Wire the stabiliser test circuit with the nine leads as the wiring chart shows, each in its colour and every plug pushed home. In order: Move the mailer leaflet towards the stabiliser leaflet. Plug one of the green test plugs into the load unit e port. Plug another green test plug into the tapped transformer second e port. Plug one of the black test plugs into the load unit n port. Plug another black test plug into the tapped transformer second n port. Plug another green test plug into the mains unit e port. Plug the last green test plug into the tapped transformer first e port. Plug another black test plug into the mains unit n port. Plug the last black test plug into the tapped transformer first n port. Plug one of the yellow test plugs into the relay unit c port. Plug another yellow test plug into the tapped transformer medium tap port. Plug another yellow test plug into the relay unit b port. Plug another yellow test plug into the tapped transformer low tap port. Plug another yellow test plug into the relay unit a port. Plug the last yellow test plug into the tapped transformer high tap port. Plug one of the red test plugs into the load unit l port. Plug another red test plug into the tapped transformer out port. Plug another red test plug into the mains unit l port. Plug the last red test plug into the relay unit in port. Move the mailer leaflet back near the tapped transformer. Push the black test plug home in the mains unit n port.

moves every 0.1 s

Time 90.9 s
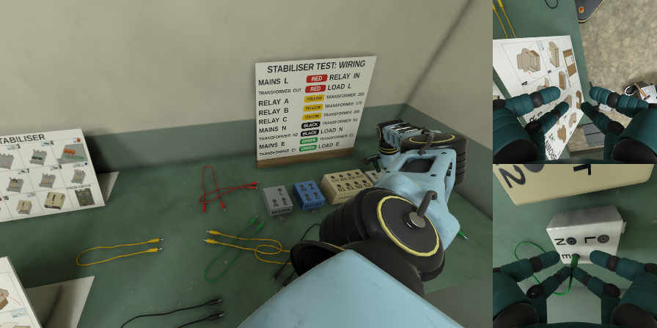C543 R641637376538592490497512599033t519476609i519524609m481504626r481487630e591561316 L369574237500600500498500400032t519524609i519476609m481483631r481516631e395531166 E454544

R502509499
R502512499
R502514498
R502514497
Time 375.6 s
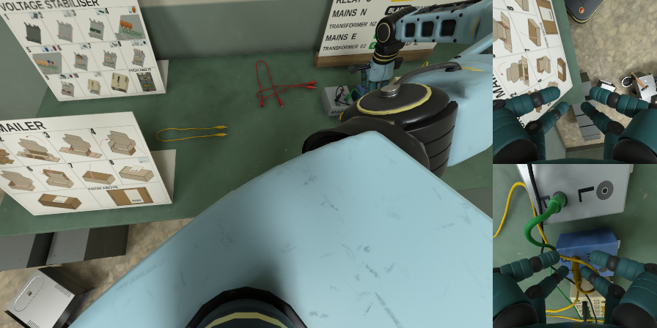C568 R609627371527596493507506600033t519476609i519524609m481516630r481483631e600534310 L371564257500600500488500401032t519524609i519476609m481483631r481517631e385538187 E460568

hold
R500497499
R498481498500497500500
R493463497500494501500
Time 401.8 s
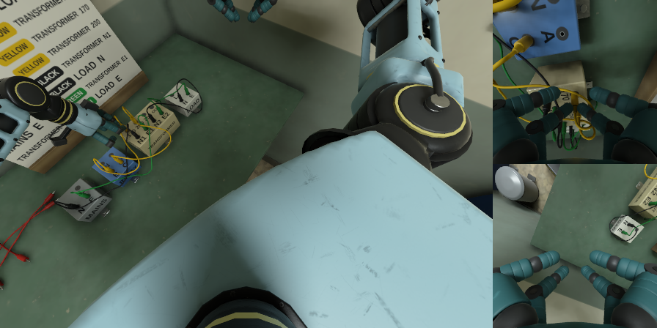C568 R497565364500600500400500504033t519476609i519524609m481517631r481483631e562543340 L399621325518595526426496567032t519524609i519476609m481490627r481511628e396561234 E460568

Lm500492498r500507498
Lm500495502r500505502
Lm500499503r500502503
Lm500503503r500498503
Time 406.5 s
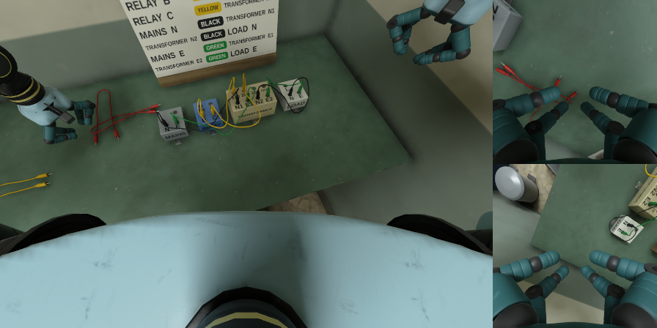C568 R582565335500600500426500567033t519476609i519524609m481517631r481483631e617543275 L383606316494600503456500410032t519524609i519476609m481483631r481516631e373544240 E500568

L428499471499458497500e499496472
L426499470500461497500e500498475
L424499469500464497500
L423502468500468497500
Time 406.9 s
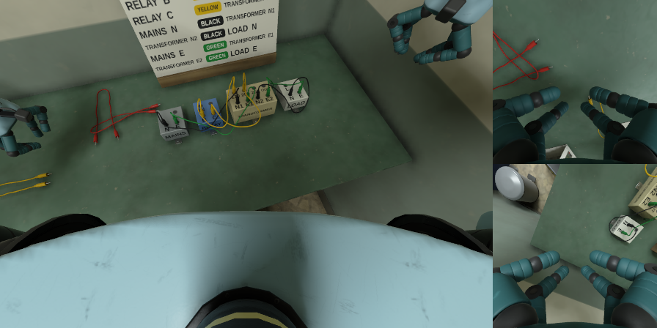C568 R582565336500600500426500567033t519476609i519524609m481517631r481483631e617543275 L360606307498600500498500400032t519524609i519476609m481483631r481516631e373543232 E500568

L423507467500472498500
L428521469500476499500
L435536471500479499500
L448554477500484500500
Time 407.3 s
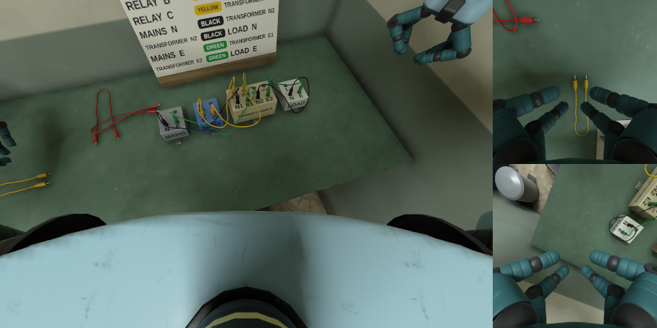C568 R582565336500600500426500567033t519476609i519524609m481517631r481483631e617543276 L340611298501600500522500402032t519524609i519476609m481483631r481516631e373543231 E500568

L462565483500488501500
L476565489
L487557493
L495538496501499502500
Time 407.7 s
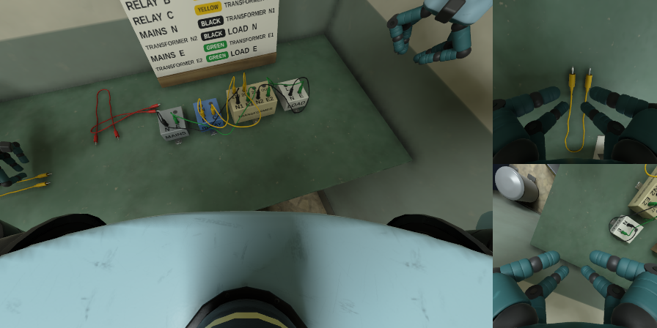C568 R582565336500600500426500567033t519476609i519524609m481517631r481483631e617543275 L329632294501600499533499405032t519524609i519476609m481483631r481516631e373546238 E500568

L499521497
hold
hold
hold
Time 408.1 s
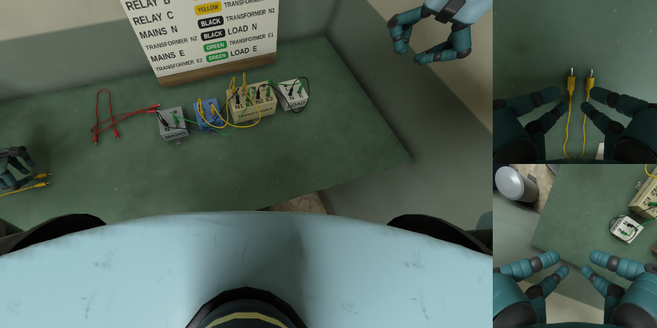C568 R582565336500600500426500567033t519476609i519524609m481517631r481483631e617543276 L329636293500600500533500405032t519524609i519476609m481483631r481516631e373547240 E500568

hold
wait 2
L502499500
L503499500
hold
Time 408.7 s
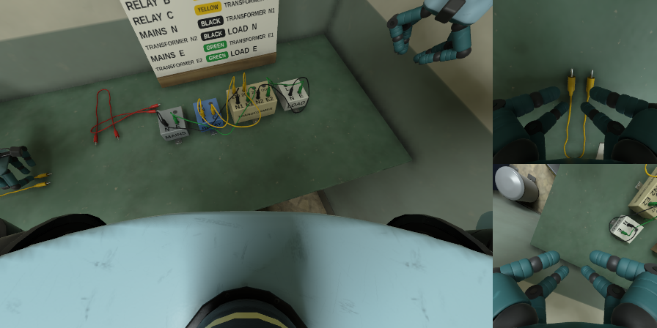C568 R582565336500600500426500567033t519476609i519524609m481517631r481483631e617543275 L330636294500600500532500405032t519524609i519476609m481483631r481516631e373547240 E500568

hold
hold
hold
L509506504500503500500
L515513509500505500500
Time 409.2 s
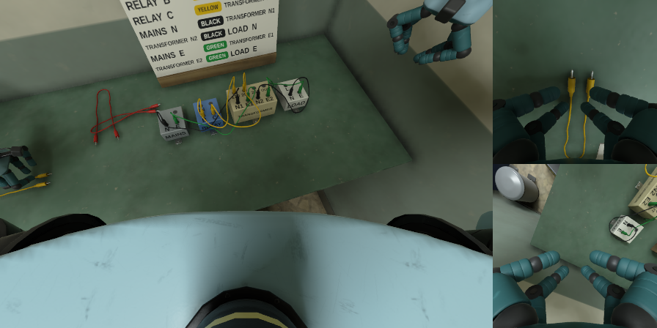C568 R582565336500600500426500567033t519476609i519524609m481517631r481483631e617543276 L330637294500600500532500405032t519524609i519476609m481483631r481516631e373547240 E500568

L515518509500505500500
L510518506
L505512501500502500500
hold
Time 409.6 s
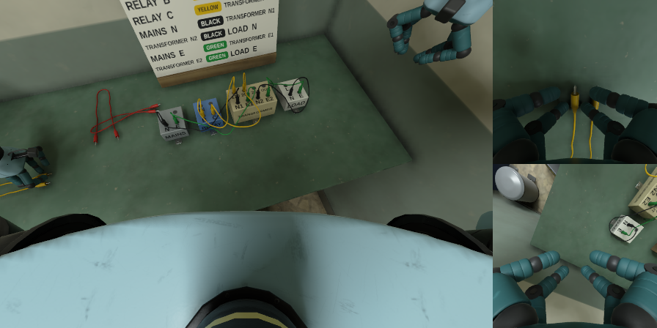C568 R582565336500600500426500567033t519476609i519524609m481517631r481483631e617543275 L334642296500600500528500404032t519524609i519476609m481483631r481516631e373549242 E500568

L501502499
Lm500500501
hold
Lr500501501
Lm500501501
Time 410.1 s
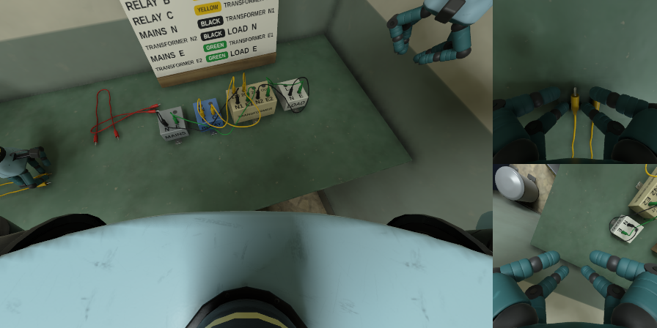C568 R582565336500600500426500567033t519476609i519524609m481517631r481483631e617543276 L333642297500600500527500404032t519524609i519476609m481484631r481517631e373549243 E500568

hold
L501502499
Lm500500501
Lm500499501
hold
Lm500498500
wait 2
Lm500516495r500484495
Lm500516494
Lm500514495r500486495
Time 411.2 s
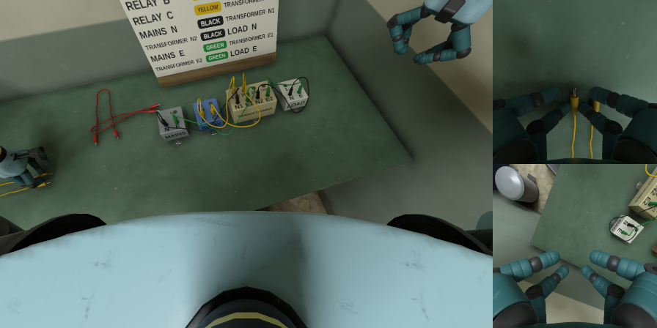C568 R582565336500600500426500567033t519476609i519524609m481517631r481483631e617543276 L334643297500600500527500404032t519524609i519476609m481488630r481511630e373549243 E500568

Lm500508497r500492497
hold
Lm500507498r500493498
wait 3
L505490499
L514481500500501499500
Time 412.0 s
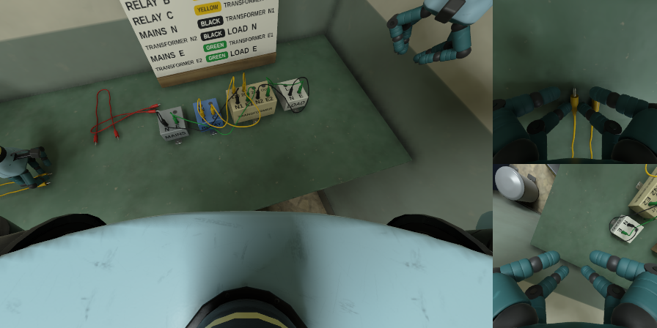C568 R582565336500600500426500567033t519476609i519524609m481517631r481483631e617543276 L334642297500600500527500404032t519524609i519476609m481488630r481511630e373549243 E500568

L535477501500503499500
L556479502500505500500
L574485503500508500500
Re501500501 L584490504500510500500e501494481
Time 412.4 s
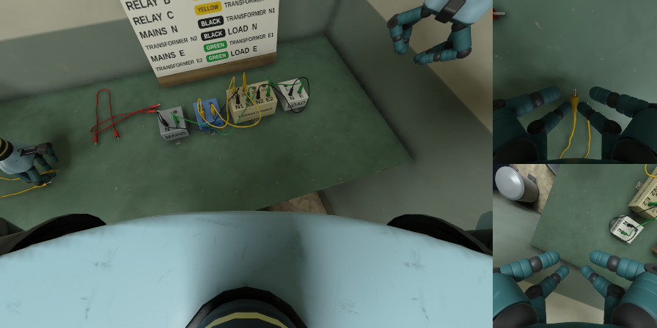C568 R582565336500600500426500567033t519476609i519524609m481517631r481483631e617543276 L348636298500600500523500403032t519524609i519476609m481488630r481511630e373545235 E500568

L588495505500512499500e501498489
L589497505500513499500e500501497
L590499505500513499500e500503505
L590499504500512499500
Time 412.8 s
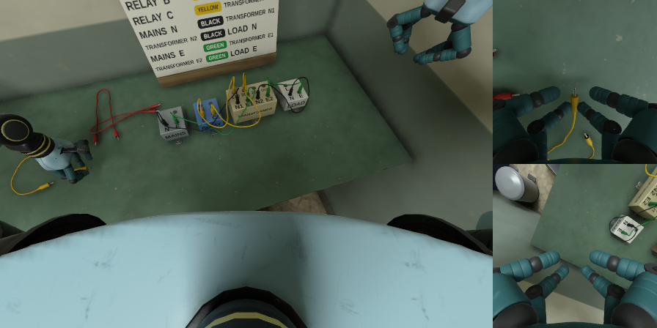C568 R582565336500600500426500567033t519476609i519524609m481517631r481483631e617542276 L375635300499600500510500400032t519524609i519476609m481488630r481511630e373544232 E500568

L590499504500510499500
L588500504500507499500
L579506503
L565513503500501499500
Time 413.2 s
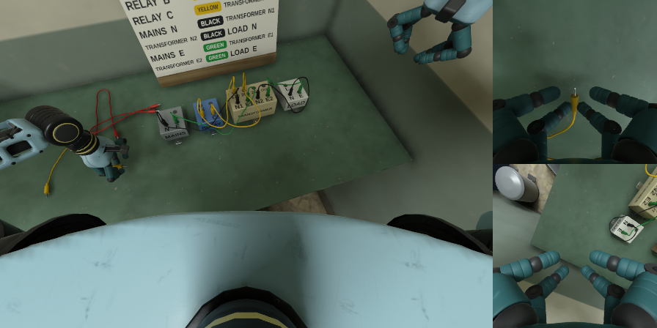C568 R582565336500600500426500567033t519476609i519524609m481517631r481483631e617542276 L402635302499600500501500400032t519524609i519476609m481488630r481511630e372547240 E500568

L539517501500497499500
L515518499500495499500
L501513498
hold
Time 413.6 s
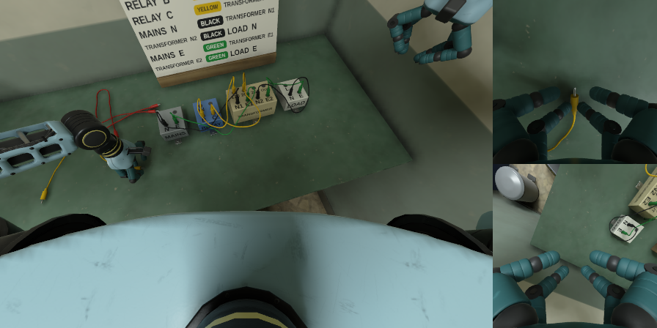C568 R582565335500600500426500567033t519476609i519524609m481517631r481483631e617542275 L411641302500600499504499400032t519524609i519476609m481488630r481511630e373550246 E500568

hold
hold
hold
hold
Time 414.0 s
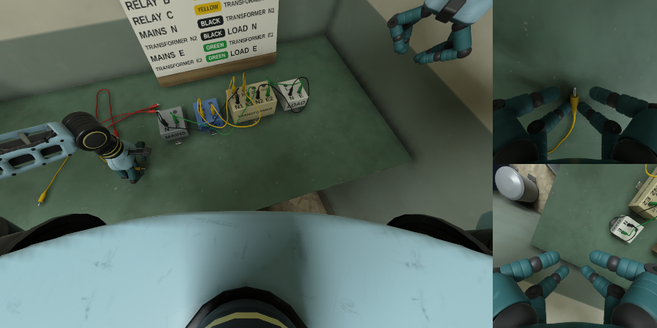C568 R582565336500600500426500567033t519476609i519524609m481517631r481483631e617542275 L411641302500600500505500400032t519524609i519476609m481488630r481511630e373550246 E500568

hold
hold
L499500499
hold
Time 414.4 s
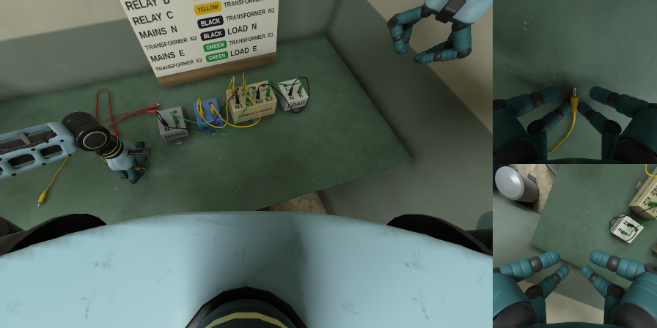C568 R582565335500600500426500567033t519476609i519524609m481517631r481483631e617542275 L411641302500600500505500400032t519524609i519476609m481488630r481511630e373550246 E500568

hold
hold
Lm500496500r500505500
L500499499m500494500r500509500
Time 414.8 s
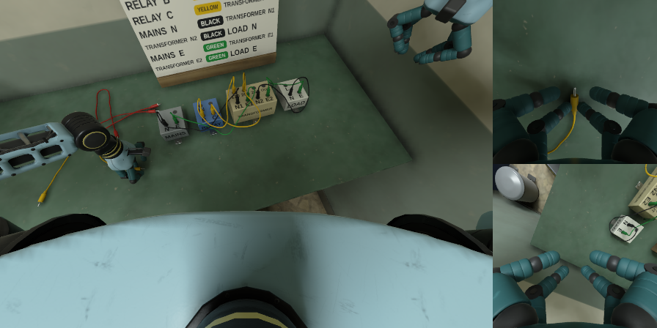C568 R582565335500600500426500567033t519476609i519524609m481517631r481483631e617542275 L411642302500600500505500400032t519524609i519476609m481488630r481511630e373550246 E500568

Lm500491500r500508499
Lm500496500r500506500
Lm500500501r500500501
Lm500503500r500497501
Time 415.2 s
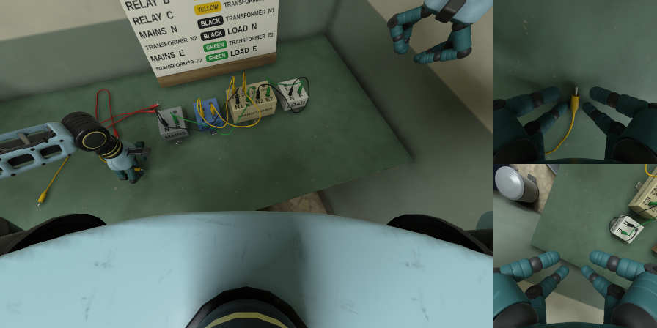C568 R582565336500600500426500567033t519476609i519524609m481517631r481483631e617542275 L411641302500600500505500400032t519524609i519476609m481481631r481519630e373550246 E500568

hold
Lm500502500
hold
hold
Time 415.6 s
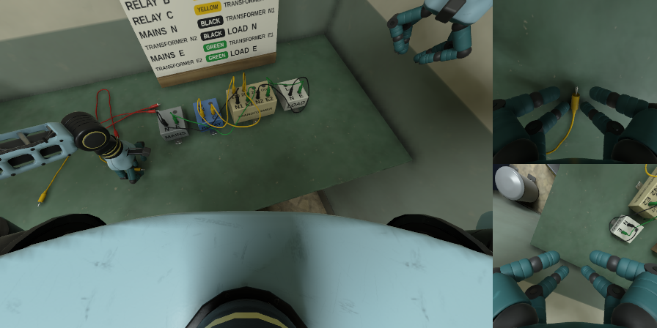C568 R582565336500600500426500567033t519476609i519524609m481517631r481483631e617542275 L411641302500600500505500400032t519524609i519476609m481484631r481516631e373550246 E500568

L498498498500501485500
L496496497500502471500
L492494498501502460500
L488493500502502455500
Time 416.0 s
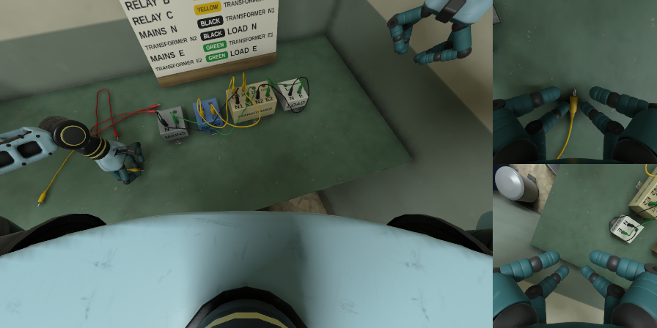C568 R582565335500600500426500567033t519476609i519524609m481517631r481483631e617542275 L411641301523597498502497400032t519524609i519476609m481484631r481516631e372548241 E500568

L486494501502502453500
L485496503502501453500
L485497504502501452500m500501501
L485499504502500454500
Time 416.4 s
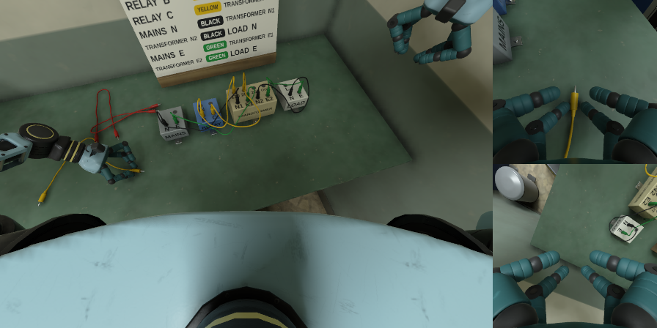C568 R582565336500600500426500567033t519476609i519524609m481517631r481483631e617542276 L407639301571570496498497400032t519524609i519476609m481485631r481516631e373550243 E500568

L487500505503499459500
L490501504503499465500m500499501e515545530
L492502503502499470500e519552524
L494503499501499476500m500499500e520550515
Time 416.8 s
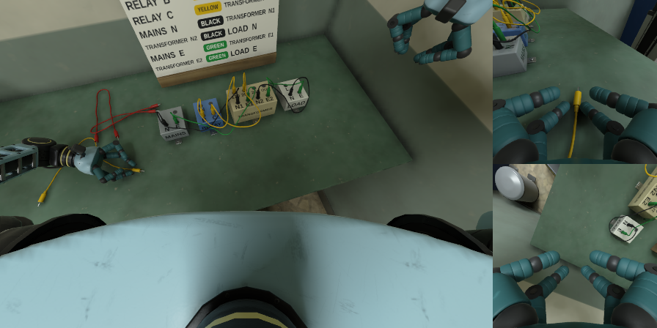C568 R582565335500600500426500567033t519476609i519524609m481517631r481483631e617542275 L404639302592538498498500400032t519524609i519476609m481485632r481516631e377562253 E500568

L497503497500499484500m500500499
hold
hold
hold
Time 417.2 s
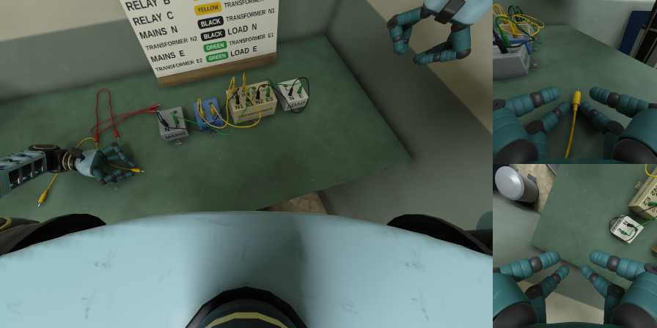C568 R582565335500600500426500567033t519476609i519524609m481517631r481483631e617543275 L403639302596529498498500400032t519524609i519476609m481485631r481516631e381571256 E500568

hold
hold
Lm500499500
Lm500501500r500484494
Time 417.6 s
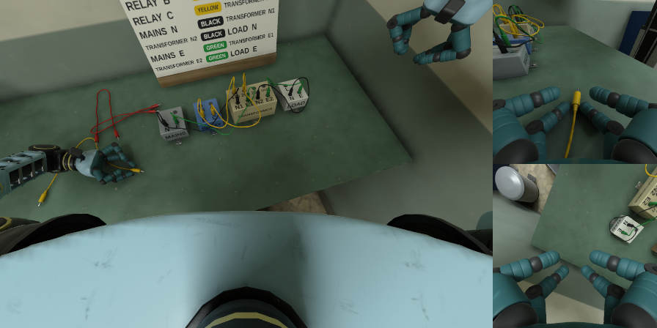C568 R582565335500600500426500567033t519476609i519524609m481517631r481483631e617543275 L403639302596529498498500400032t519524609i519476609m481485631r481515631e381571256 E500568

Lm500505500r500483493
Lm500517493r500483493
Lm500517493r500484491
Lr500485490
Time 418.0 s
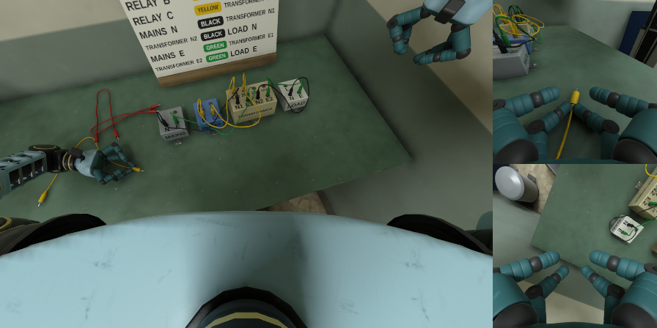C568 R582565335500600500426500567033t519476609i519524609m481517631r481483631e617543275 L403639302596529498498500400032t519524609i519476609m481487631r481504627e381571256 E500568

hold
Lr500485491
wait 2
Lr500486492
hold
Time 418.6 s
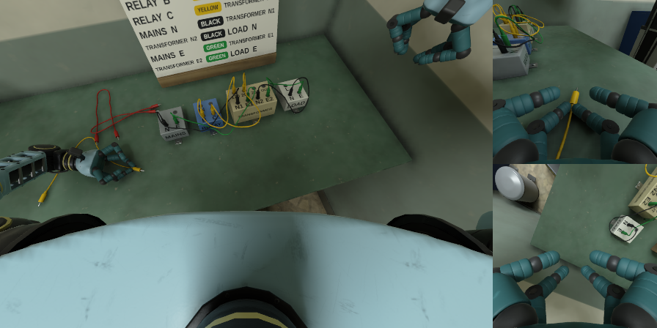C568 R582565335500600500426500567033t519476609i519524609m481517631r481483631e617543275 L403639302596529498498500400032t519524609i519476609m481487631r481503626e381571256 E500568

hold
hold
Le501507495
Le502511491
Le503514488
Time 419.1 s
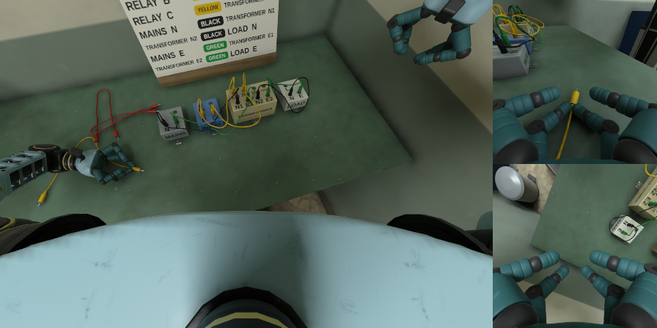C568 R582565335500600500426500567033t519476609i519524609m481517631r481483631e617542275 L403639302596529498498500400032t519524609i519476609m481487631r481503626e381572254 E500568

Le504515488
Le506516489
Le507517489
Le508518490
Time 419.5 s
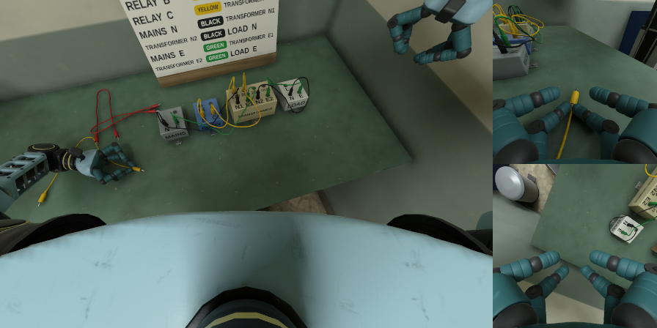C568 R582565336500600500426500567033t519476609i519524609m481517631r481483631e617542275 L403639302596529498498500400032t519524609i519476609m481487631r481503626e382577251 E500568

Le509519490
Le511520491
Le513522492
L501499499e515522494
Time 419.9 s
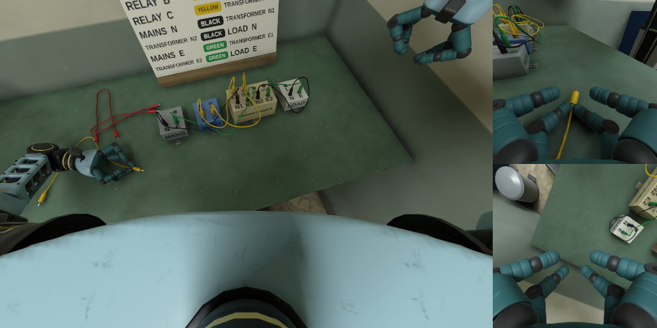C568 R582565336500600500426500567033t519476609i519524609m481517631r481483631e617542275 L403639302596529498498500400032t519524609i519476609m481487631r481503626e385583248 E500568

L500491499e510515491
L500479499500499500500
L500461499
L500443498500499500500
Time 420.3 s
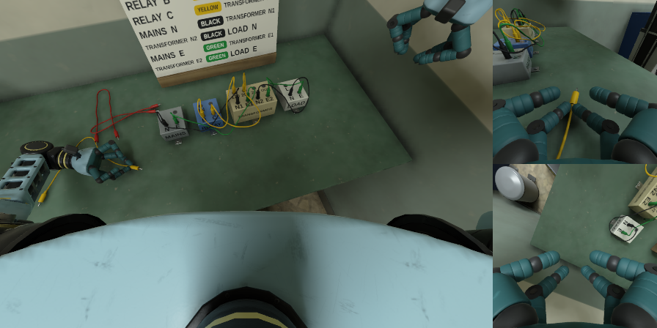C568 R582565335500600500426500567033t519476609i519524609m481517631r481483631e617542275 L403634302596529499499500400032t519524609i519476609m481487631r481503626e386586243 E500568

L500429498500498500500
L501420498
L502415499500497499500
L502414499500496500500
